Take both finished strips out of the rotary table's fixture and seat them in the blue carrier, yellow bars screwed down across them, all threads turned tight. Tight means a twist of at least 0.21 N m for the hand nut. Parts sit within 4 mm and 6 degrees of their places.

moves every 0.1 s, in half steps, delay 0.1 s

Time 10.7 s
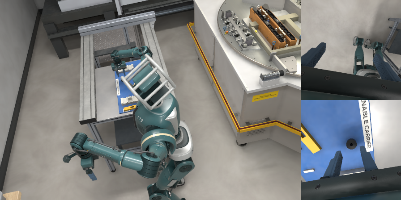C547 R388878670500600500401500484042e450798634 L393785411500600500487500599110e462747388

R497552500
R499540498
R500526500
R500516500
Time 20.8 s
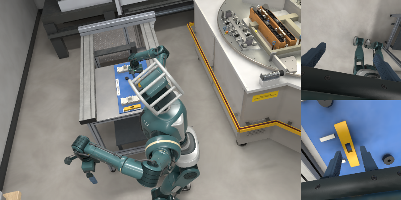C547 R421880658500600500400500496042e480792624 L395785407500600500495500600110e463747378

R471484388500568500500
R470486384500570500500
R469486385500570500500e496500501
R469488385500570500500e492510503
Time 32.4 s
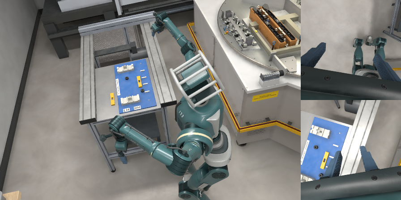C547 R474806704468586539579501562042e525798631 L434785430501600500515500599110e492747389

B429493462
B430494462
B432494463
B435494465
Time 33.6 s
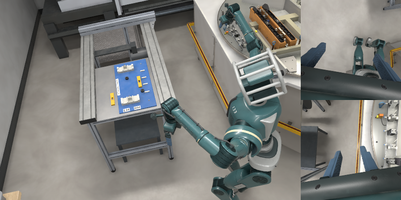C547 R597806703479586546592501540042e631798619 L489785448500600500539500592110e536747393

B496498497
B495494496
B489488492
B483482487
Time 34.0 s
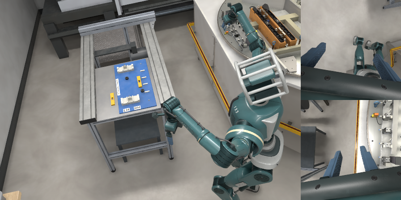C547 R601806704480586546592500539042e636798618 L491785450501600500540500591110e538747394

B478477483
B474473480
B471469477
B468467475
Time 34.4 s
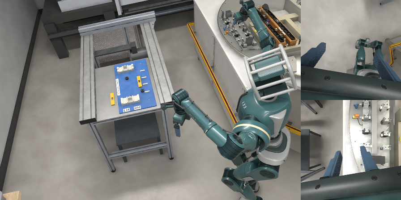C547 R626806709482586547594500534042e654798621 L502785461501600500545500589110e545747402

B466465474
B466464473
B466464473
B467465474
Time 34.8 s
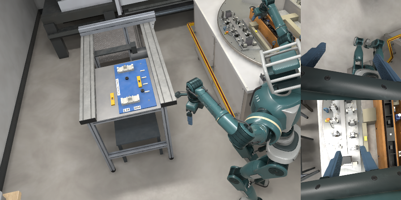C547 R663806714486586549596501527042e683798625 L520785477500600500552500585110e558747414

B468467475
B471470477
B474473480
B478477483
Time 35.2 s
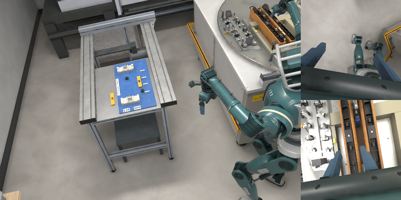C547 R697806717489586549598501520042e711798626 L538785491500600500558500581110e571747425

B483482486
B488487490
B494493495
hold
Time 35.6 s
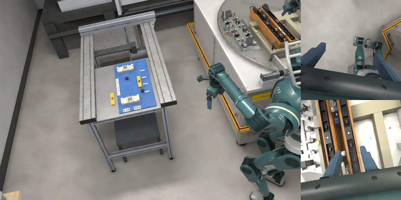C547 R715806717491586550599501516042e728798626 L547785497500600500561500579110e579747431

hold
R495512509 B500500500
R493530521
R488552537
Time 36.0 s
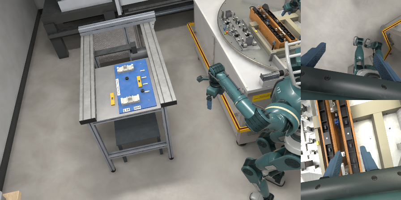C547 R714808718491586550599501516042e728798626 L547785497500600500561500579110e579747432

R481568550499500498500
R480572549
R483566541
R493554523502502499500
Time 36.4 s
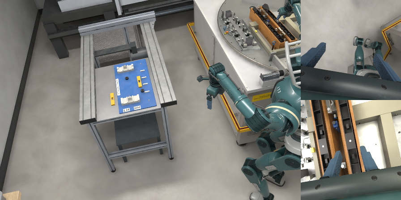C547 R710822728492587549599500516042e720799630 L547785497500600500561500579110e580747432

R496542511
R500526503
R501516502
hold
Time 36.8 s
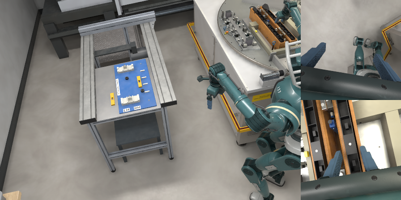C547 R710830730492587549599500516042e718801630 L547785497500600500561500579110e580747432

hold
R499500498
R500500500500500500473
hold
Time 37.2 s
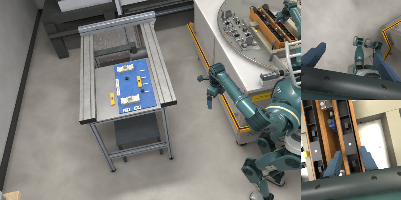C547 R710830730492587549599500516042e719802630 L547785497500600500561500579110e580747432

R500500500
hold
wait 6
R502500499
hold
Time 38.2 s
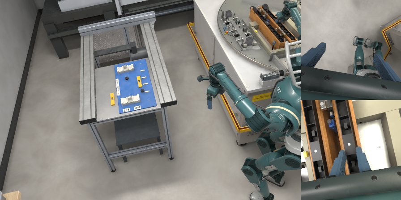C547 R710830730492587550599500516025e719802630 L547785497500600500561500579110e580747432

hold
hold
R500496500
R500488500
R500470500
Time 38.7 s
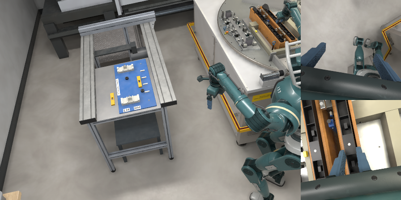C547 R710830730492587549599500515025e719802630 L547785497500600500561500579110e580747432

R500454497
R501440489
R502436483500500500500
R504446482
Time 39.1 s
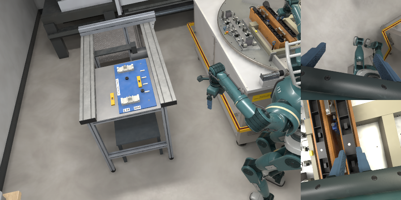C547 R710821729492587549599500515025e717798631 L547785497500600500561500579110e580747432

R502466486
R501484492
hold
hold
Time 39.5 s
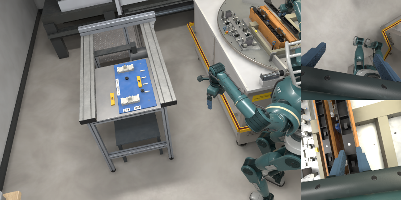C547 R711813726493587549599500515025e718796630 L547785497500600500561500579110e580747432

hold
B501501502
B505506510
B512512521
B518519532
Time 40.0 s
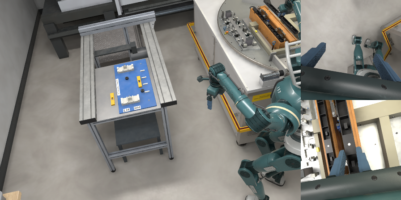C547 R708814726492587549599500516025e716796630 L546784496500600500560500580110e579747431

B523525541
B527530549
B531534556
B533537560
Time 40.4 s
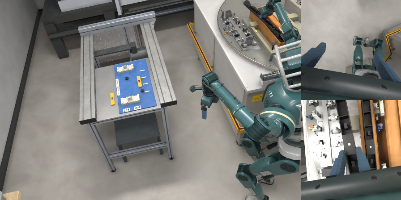C547 R669813727486587548596500528025e688796633 L535785479500600500551500586110e575747418

B533538561
B533538561
B532536559
B530533555
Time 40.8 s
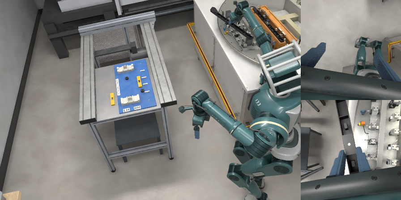C547 R608813718478587545590500544025e644796629 L520785451500600500534500594110e571747398

B526530549
B522525541
B517519532
B512512521
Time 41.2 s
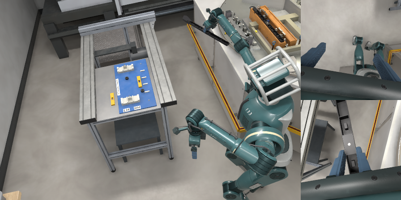C547 R560813703472587541582500557025e609796621 L513785426501600500520500598110e571747381

B506505510
B506499508
B514494517
B527490533
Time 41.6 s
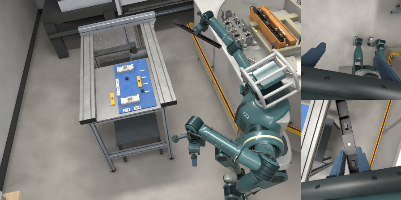C547 R547813698470587540580500560025e599796618 L512785419500600500516500599110e571747377

B539486547
B550484558
R498500501 B557482566
B561481571
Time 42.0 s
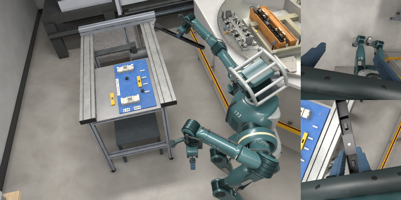C547 R506813696465587536571500570025e568796622 L506785414500600500503500600110e571747380

B561480573
B560481571
B555482566
B548485557
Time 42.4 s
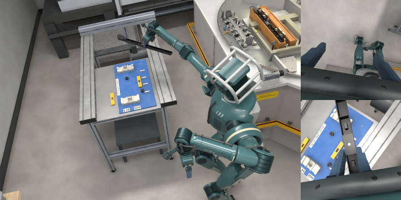C547 R439813679459587527555500584025e515796621 L498785404500600500482500598110e569747384

B538487546
B527491532
B514495518
hold
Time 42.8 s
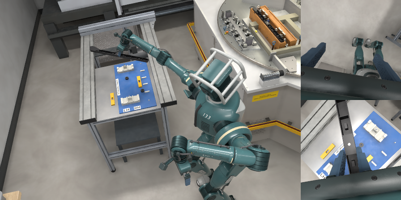C547 R396813660455587522543500590025e480796613 L494785396500600500469500595110e567747387

hold
hold
hold
hold
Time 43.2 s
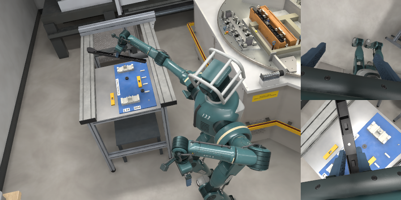C547 R395813659455587521542500591025e478796612 L495785396500600500468500595110e567747387

hold
hold
hold
R504516499500510500500
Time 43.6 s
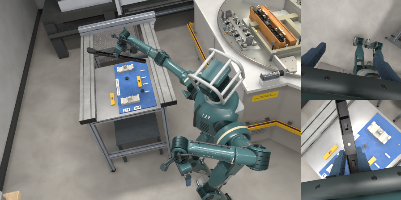C547 R394813659455587521542500591025e478796612 L495785396500600500468500595110e567747387

R510536500500522500500
R520566502502538499500
R527590499502550499500
R532606495502558499500
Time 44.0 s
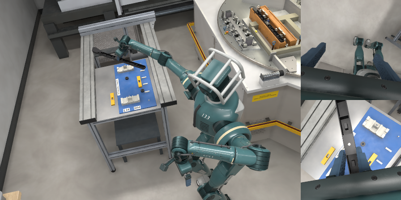C547 R397824659460587530559499581025e484800616 L495785396500600500468500595110e567747387

R534612494500562500500
R534614494500562500500
R532612493500562500500
R531610491501558502500
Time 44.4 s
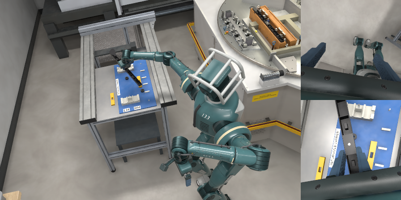C547 R404848657477587544588500548025e491803620 L495785396500600500468500595110e567747387

R528604491503552500500
R521588494502536499500
R510568497500520500500
R504546499
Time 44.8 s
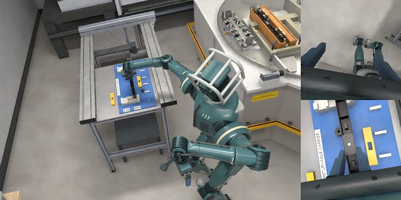C547 R409869656492587549599499517025e487809618 L495785396500600500468500595110e567747387

R502526499500502500500
R500510500
hold
hold
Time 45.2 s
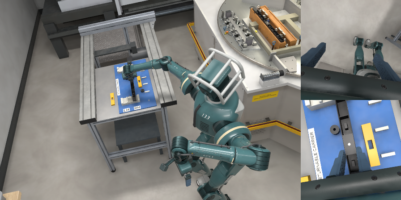C547 R409874655493587549599500515025e486811617 L495785396500600500468500595110e567747387

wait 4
R500498497
hold
R500498500
hold
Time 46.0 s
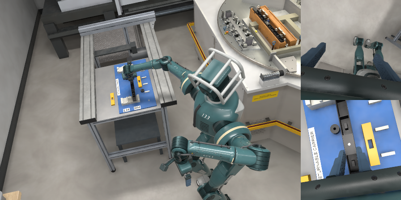C547 R409874655493587549599500515025e486811617 L495785396500600500468500595110e567747387

R500500500
R499502496502500496500
R501506494503500490500
R499510493502500483500
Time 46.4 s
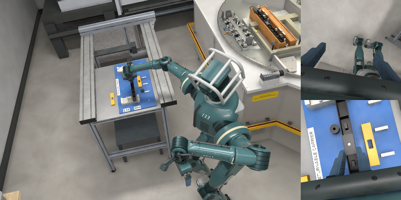C547 R409874655494587550599498515025e485811617 L495785396500600500468500595110e567747387

R502512493502500480500
R504512495503498478500
R504512499504498479500
R503514500503500488500
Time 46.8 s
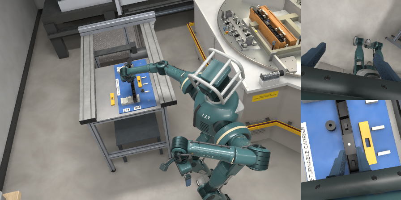C547 R409877654507585552597483516025e479815611 L495785396500600500468500595110e567747387

R500514500
R497508500
R494504499500500503500
R496506501498500514500
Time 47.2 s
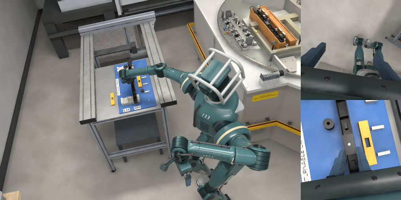C547 R409879654510585552597479515025e476817608 L495785396500600500468500595110e567747387

R501508502497502525500
R504508502496502528500
R504506502497500525500
hold
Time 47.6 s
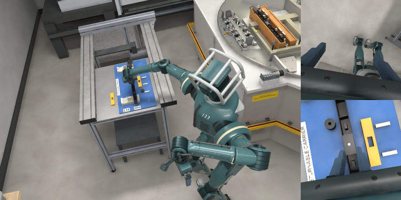C547 R410881654496587550599496516025e483815614 L495785396500600500468500595110e567747387

R503500500501500504500
hold
hold
hold
hold
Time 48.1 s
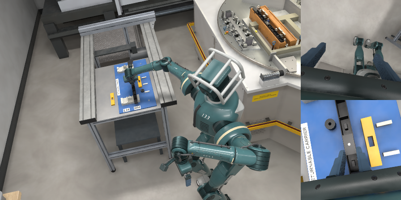C547 R410881654492587550599500516025e486813617 L495785396500600500468500595110e567747387

hold
hold
R501500502
hold
hold
hold
R500502500500500500517
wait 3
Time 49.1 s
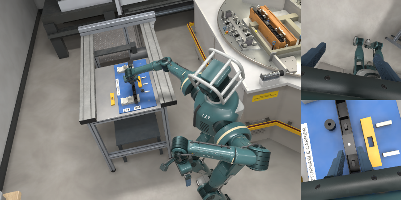C547 R410881654492587550599500516036e486813617 L495785396500600500468500595110e567747387

hold
hold
R500492500
R498478501500498500500
R496452501500490500500
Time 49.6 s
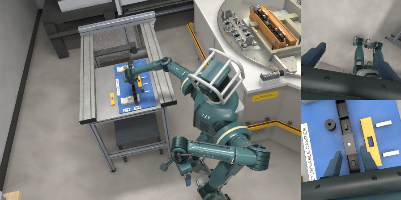C547 R410880654492586550599500516042e486813617 L495785396500600500468500595110e567747387

R489420499498478501500
R483394498498466501500
R478380497498454501500
R474376495499446498500
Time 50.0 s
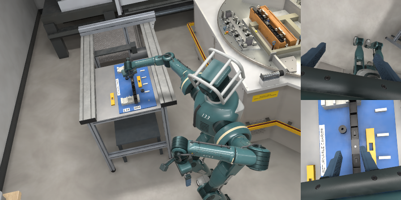C547 R407862654482586547594501534042e491806620 L495785396500600500468500595110e567747387

R472374494499444498500
R471374492497444500500
R471374492498444501500
R471376489498444501500
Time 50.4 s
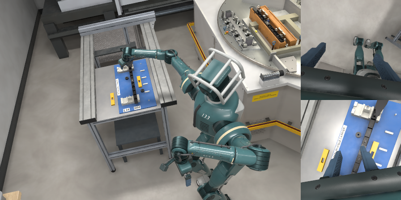C547 R402834653466587536573500569042e494801622 L495785396500600500468500595110e567747387

R473378488498446501500e446496473
R476398488500452500500e441486467 Le500498497
R483426491500466500500
R489456496500480500500
